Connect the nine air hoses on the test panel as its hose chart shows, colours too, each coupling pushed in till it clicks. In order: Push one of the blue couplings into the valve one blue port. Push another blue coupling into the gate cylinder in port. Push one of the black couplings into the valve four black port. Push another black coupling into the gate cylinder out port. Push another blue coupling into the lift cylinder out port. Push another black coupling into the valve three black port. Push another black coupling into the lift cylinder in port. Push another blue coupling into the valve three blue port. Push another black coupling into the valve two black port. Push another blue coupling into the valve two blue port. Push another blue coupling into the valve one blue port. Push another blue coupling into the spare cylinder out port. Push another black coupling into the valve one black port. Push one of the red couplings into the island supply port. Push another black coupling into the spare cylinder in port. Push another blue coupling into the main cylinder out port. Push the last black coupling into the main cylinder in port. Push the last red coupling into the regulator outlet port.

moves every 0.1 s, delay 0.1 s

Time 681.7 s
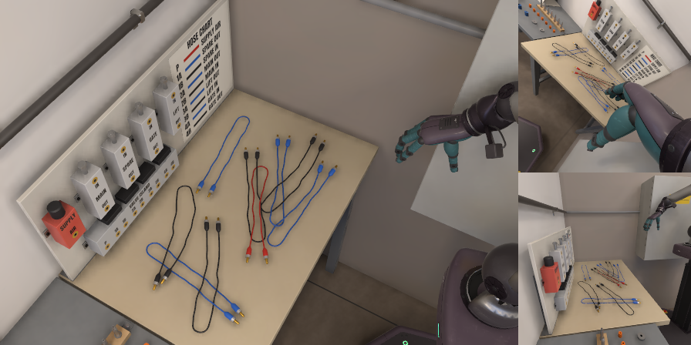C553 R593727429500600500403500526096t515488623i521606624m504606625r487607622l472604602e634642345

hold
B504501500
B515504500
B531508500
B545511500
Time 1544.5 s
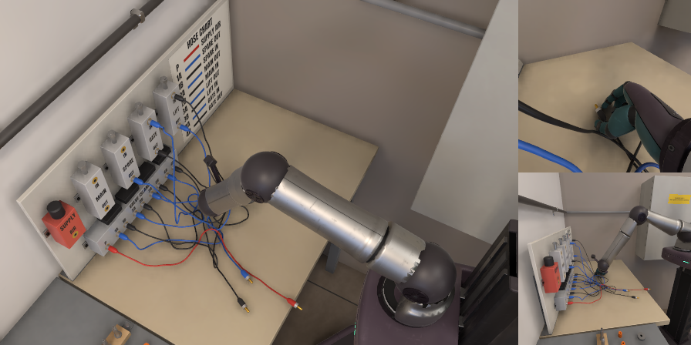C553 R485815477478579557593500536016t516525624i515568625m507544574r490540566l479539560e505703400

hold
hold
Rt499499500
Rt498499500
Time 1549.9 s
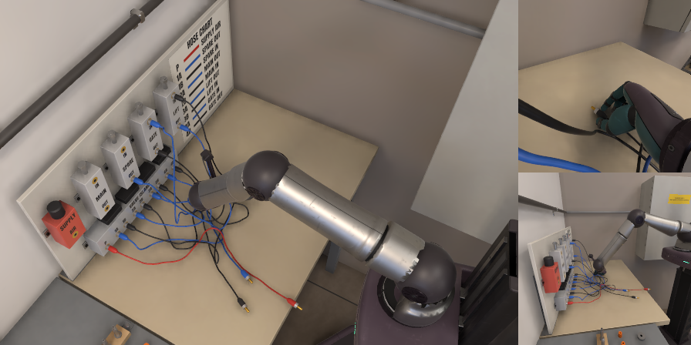C553 R485815479486579560597500522008t515530624i515562626m506544574r490540566l479539560e506706404

hold
hold
R502500502500502500500
R503500504500504500500
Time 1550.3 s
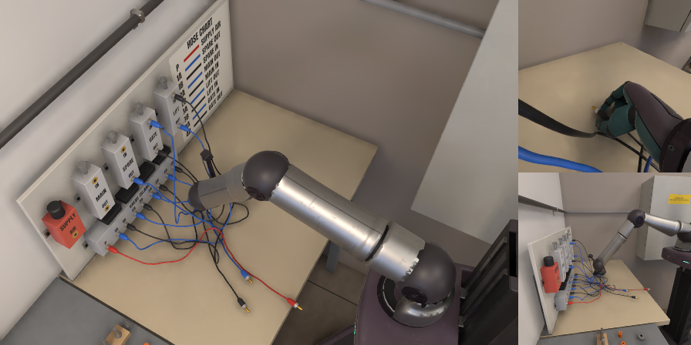C553 R485815479486579560597500522011t515528624i515564626m506544574r490540566l479539560e506707404

R504501505
hold
Rt500501500
hold
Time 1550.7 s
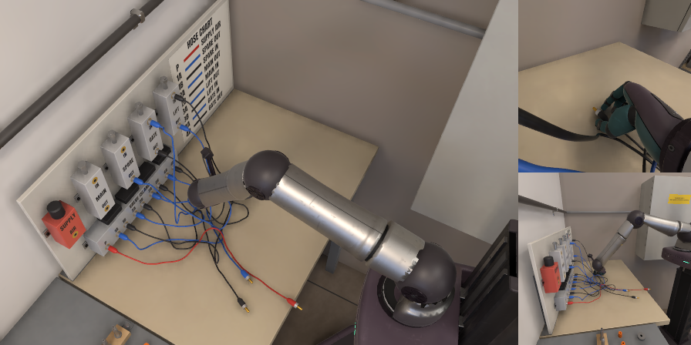C553 R486815480488579560598500519012t515528624i515564626m506544574r490540566l479539560e506708405

R501500500
Rt499502500
hold
Rt499506500i500495500
R501501500
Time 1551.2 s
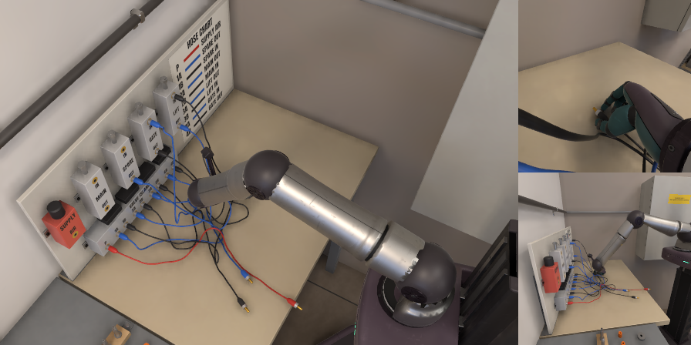C553 R486815480488579560598500519011t516528625i515564626m506544574r490540566l479539560e506708405

Rt499506500i500494500
Rt499502500i500497500
Rt499507498i501493498l500500499
Rt500513496i502487496m500500497r500500497l500500497
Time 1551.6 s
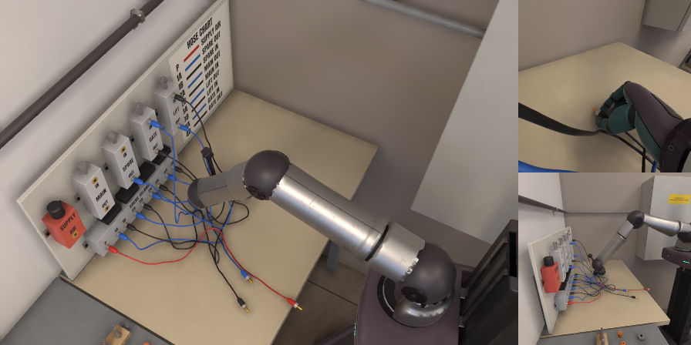C553 R486815480488579560598500519005t516532625i515560626m506544574r490540566l479539560e506708405

Rt501517494i503484494l501500497
Rt500516495m500500497r500500497
Rm500500497r500500497l501501497
Rm500500497
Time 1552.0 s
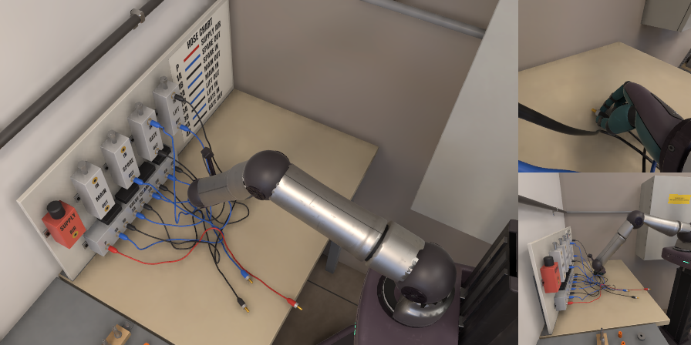C553 R486815480488579560598500519002t516534624i516558626m506544571r490540563l479539557e506708405

Rm500500497r500500497
Rm500500497r500500497l500500498
hold
Rm500500497r500501497l500500498
R504499497
R509497494500501500500m500500497l500501499
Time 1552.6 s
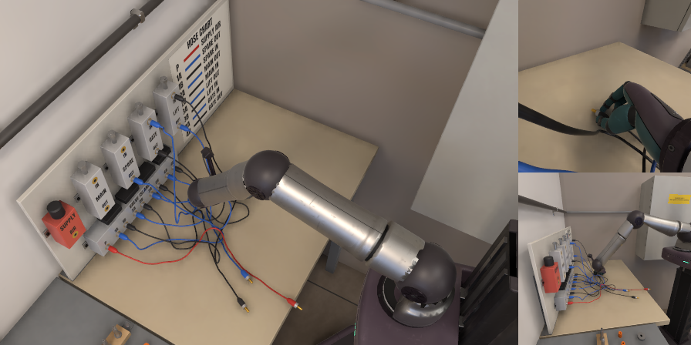C553 R486815480488579560598500519002t516534624i516558626m506544566r490540558l479540553e506708405

R519494486500504500500
R529492478500508500500t500513496i501488496m500501498r499501499l500501499
R537491471500512500500t501508498i501492498l500501499
R541492468500514500500t502507498i501493498m500500501r500502500l500501500
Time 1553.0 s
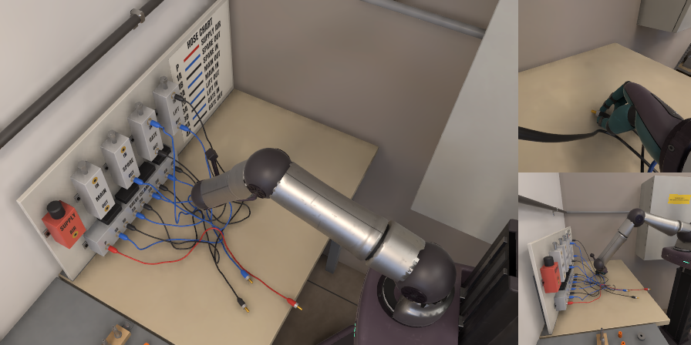C553 R490814477490579561599500516002t514534624i516558626m507545563r490541557l478541552e507705404

R543494466500516500500r500501501l500500501e502482492
R543496466500516500500m500499502
R543497466501516500500t502509498i501491497l501499501
R543498465501516499500t502510497i501489496l501500500
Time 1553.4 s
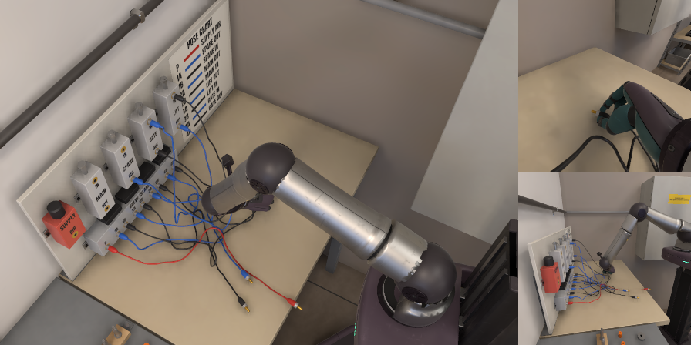C553 R503812468499579562600500501003t514534624i516558626m507545564r490543557l478542552e508698402

R542498465501515499500t502507498i501492497
R542499464501515499500
R541499464501514500500
R542500463501512500500t501509498r500500501
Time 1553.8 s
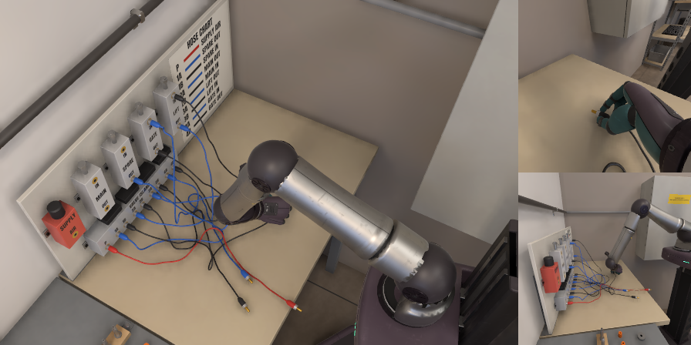C553 R516812457510578562599500485003t514534624i516558626m507544565r490543557l479541552e509694400

R541501463501510500500t501508498m500500501l500499501
R540501464501508499500e498493489
R530501472501506499500i501492498
R519500483
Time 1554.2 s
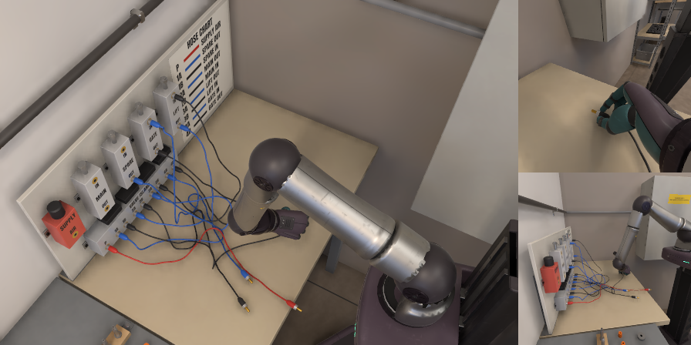C553 R529812446517577561596500473003t514534624i516558626m507544565r490542558l478541553e509691398

hold
hold
hold
hold
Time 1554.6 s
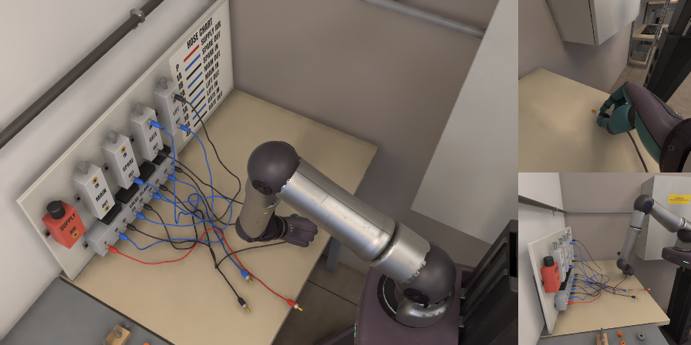C553 R534812442519577561595500470003t514534624i516558626m507544565r490543558l478541553e509690396

hold
hold
hold
hold
R506500496501501502500
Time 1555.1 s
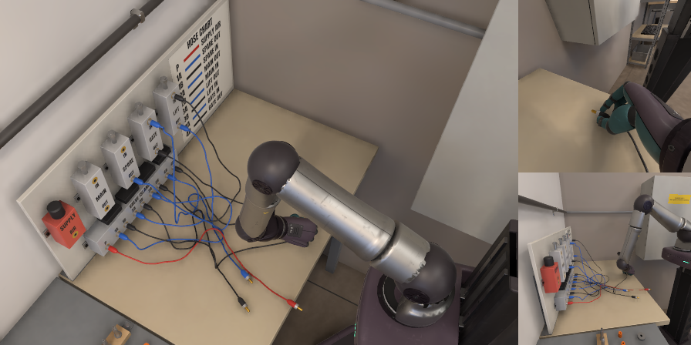C553 R534812442519577561595500470003t514534624i516558626m507544565r490543558l478541553e509690396

R512500490502501505500
R521501483504502509500
R528501477505503512500
R530503474505504513500
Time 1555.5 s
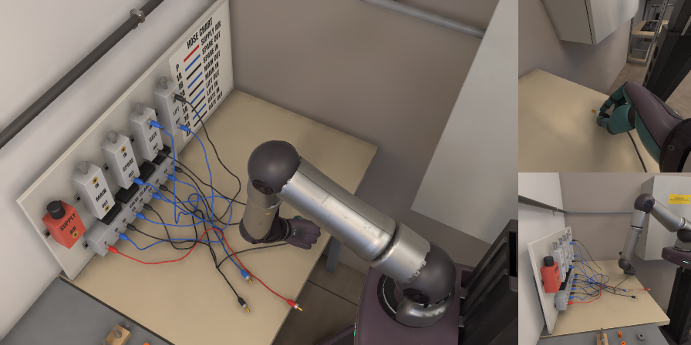C553 R536812440517576563595504469003t514534624i516558626m507544565r490543558l478541553e509689395

R529503475504503511500
R524503479503502508500
R518502484
R512501491
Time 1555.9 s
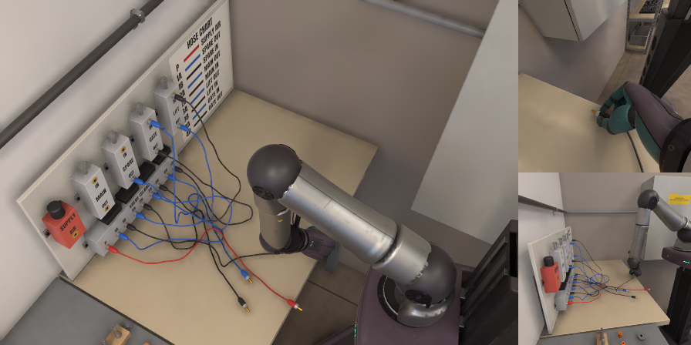C553 R544813433510575566593517467003t514534624i516558626m507544565r490543558l478541553e509686390

hold
hold
hold
hold
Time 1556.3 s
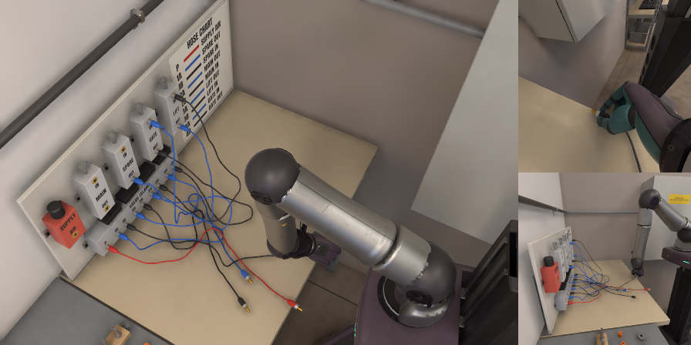C553 R547813430508574566592519467003t514534624i516558626m507544565r490543558l478541553e508686389

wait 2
R502503499501500502500t500506498i501493498m500500501r500499501
R502505499502500505500i501494498l501500501
R502506498503500506500t500506499m500500502r500499501
R502505498504500506500r500500501
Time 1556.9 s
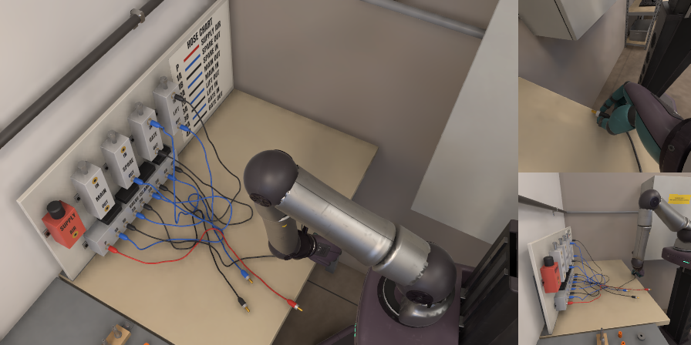C553 R547814430507574567592522467003t514534624i516558626m507544566r490542559l479540554e507687388

R501504498503500505500l500500501
R501504498502500504500
R500504499501500503500
Rt499506498i500496499m500500501r500500501
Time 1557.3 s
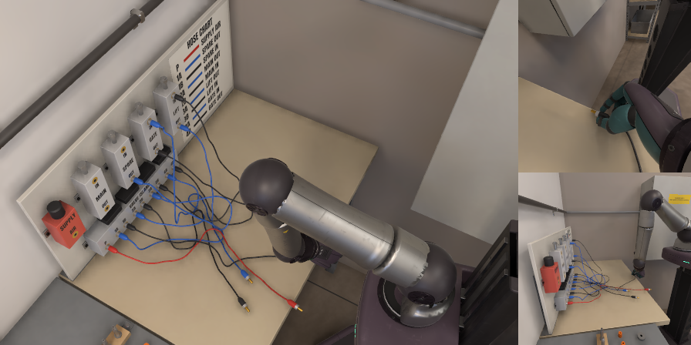C553 R547815430503572570591527468003t515533625i516558626m507544568r490542560l478540554e505688384

hold
Rl501500501
Rm500500501r500499501
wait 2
R501502500l500499501
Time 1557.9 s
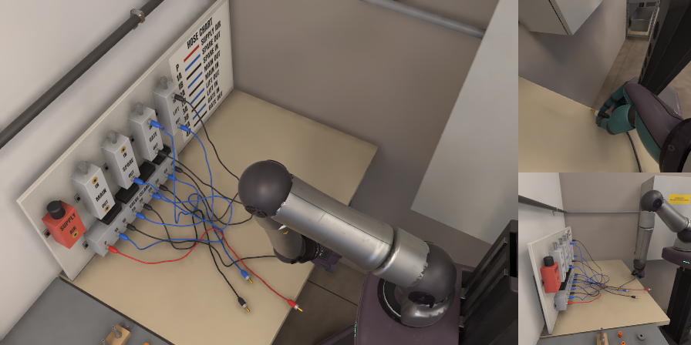C553 R547816430502572570590529468003t516533625i516558626m507544569r490541562l479540556e505688384

hold
Rt498506499m500499501
hold
R501502500
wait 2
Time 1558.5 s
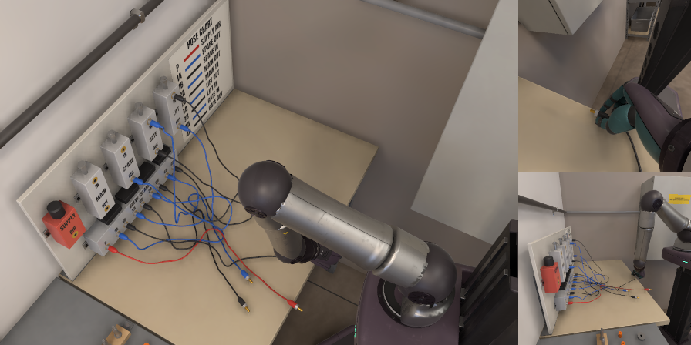C553 R547816430502572570590529468004t515532625i516557626m507543570r490541562l479539556e505689383

R501501500t498512496i501494498
R500498500499499498500t499517494i502489496m500501498r500501499l500501499
R495490501496497485500t499521493i502485495m500500497r500501497l500501498e505498513
R488479502492494472500i503485494m500500497e507498518
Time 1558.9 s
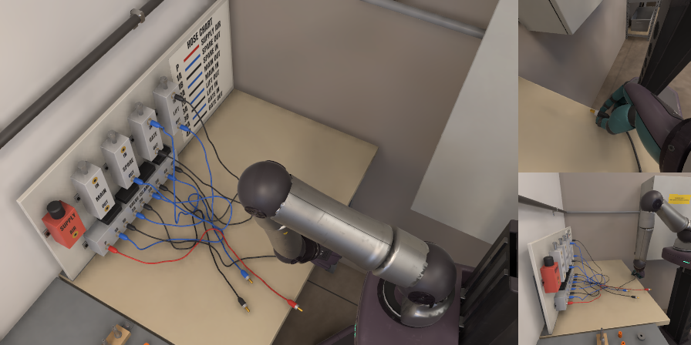C553 R547816430502572570590528468002t515533625i516557626m507543570r490541562l479540556e505689384

R479468502493488472500t501515495i502486495m500500497r500500497l501501498
R472461501495483481500t503515495i503483494m500500497r500501497l501501498
R467458500497478491500t504516494i503482493m500500497l500501498
R464458499499476496500m500501498l500500498
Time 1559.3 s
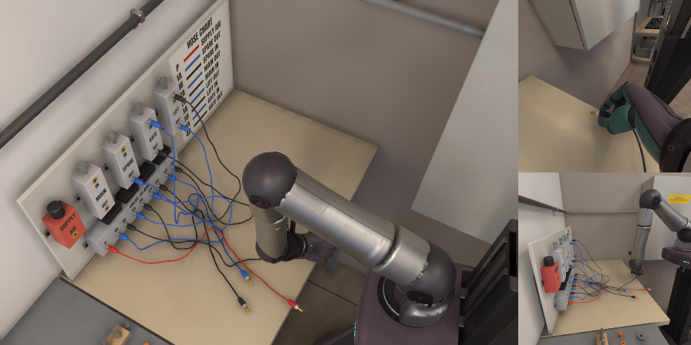C553 R542809430513574566597503476001t512535624i516558626m507544566r490542558l479541553e507685386

R460459499500475499500i503483493m500501498r499501499l500500498
R457459499501474500500t504515495i502485494
R454457498502474500500t504517495i502483494
R451456498502474500500t504515495i501485494
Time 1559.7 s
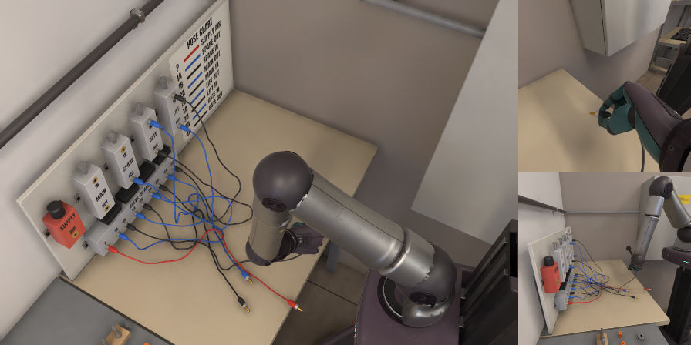C553 R530796430498575567600500502001t512535624i517558626m507545563r490543556l478541551e513674377

R449455497502474500500t504517495i502483494
R446455497502475501500t504515495i502484494
R445455497501476501500t504517495i503483494
R444455498501476501500i502483493
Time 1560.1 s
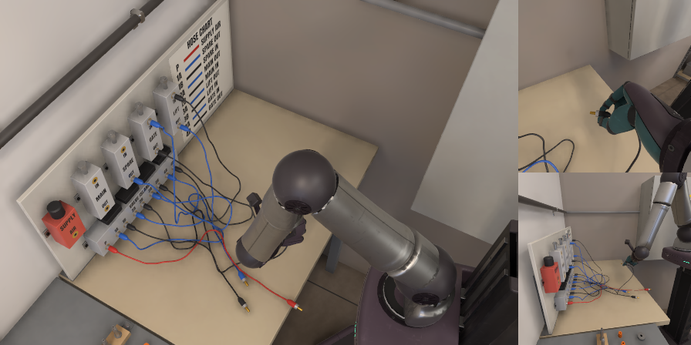C553 R514782429480574565596500529001t513535624i516558626m507545563r490543556l478541551e521664370

R444455498500477500500
R444455499500477500500t504515495i502485494
R443456500499478500500t504517494i503484494
R442457502499478499500t504516495i503485495
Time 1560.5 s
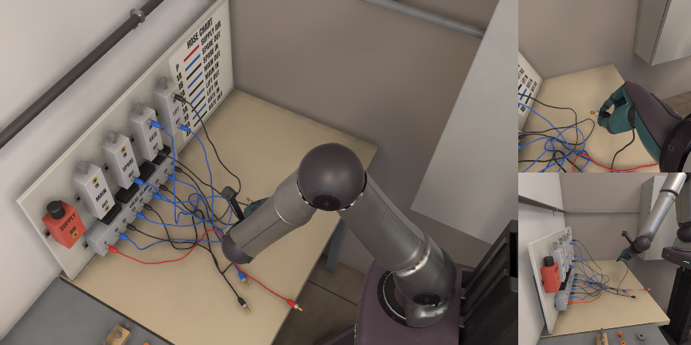C553 R495769427465574558586500552002t513535625i516558626m507545563r490543556l478541551e530656367

R441458504499479499500t504517494i503483494
R440459506499480499500t504515495i502485494
R439461509498481498500t503514496i501486495r500500499
R438463512498481498500t504515495i502485494
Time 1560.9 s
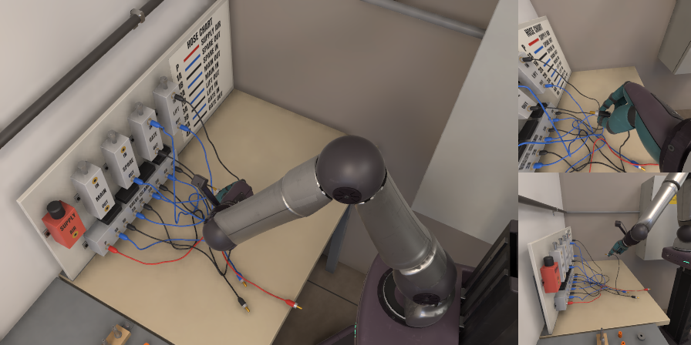C553 R477756428454575548572500570001t514535624i517558626m507545563r490543556l478541551e536652368

R437466516498482497500t504517494i503483493e495504509
R437470520498484497500e488509512
R436476525498486497500e480515516
R436482528497488497500e474520521
